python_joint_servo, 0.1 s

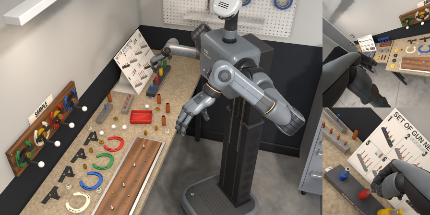R joints -44 11 47 116 46 -56 -13, 143 -624 980, 0 -1 -100, 82 -58 1, 0, tips 16 48 122, 24 54 125, 6 49 123, -14 42 56. L joints 14 85 27 123 86 -96 34, 470 385 1430, 0 0 -100, -100 0 0, 96, tips 17 13 122, 29 -106 123, 6 -107 125, -18 -107 121. Torso joints 856. Base. Camera 1004 1250 2318, -33 -71 -63, -89 45 -3
right.servo_j([-0.763, 0.185, 0.817, 2.018, 0.809, -0.976, -0.230])
right.gripper.move(0.000)
right.move_thumb(0.016, 0.048, 0.122)
right.move_index(0.024, 0.054, 0.125)
right.move_middle(0.006, 0.049, 0.123)
right.move_ring(-0.014, 0.042, 0.056)
left.servo_j([0.240, 1.480, 0.476, 2.142, 1.502, -1.684, 0.588])
left.gripper.move(0.096)
left.move_thumb(0.017, 0.013, 0.122)
left.move_index(0.029, -0.106, 0.123)
left.move_middle(0.006, -0.107, 0.125)
left.move_ring(-0.018, -0.107, 0.121)
torso.move(0.856)
base.move(0.000, 0.000, 0.000)

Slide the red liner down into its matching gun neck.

right.servo_j([-0.776, 0.190, 0.824, 2.047, 0.818, -1.007, -0.206])
right.move_thumb(0.024, 0.084, 0.098)
right.move_index(0.022, 0.032, 0.114)
right.move_middle(0.006, 0.031, 0.111)
right.move_ring(-0.013, 0.043, 0.056)
left.servo_j([0.242, 1.481, 0.476, 2.139, 1.504, -1.684, 0.587])
torso.move(0.855)
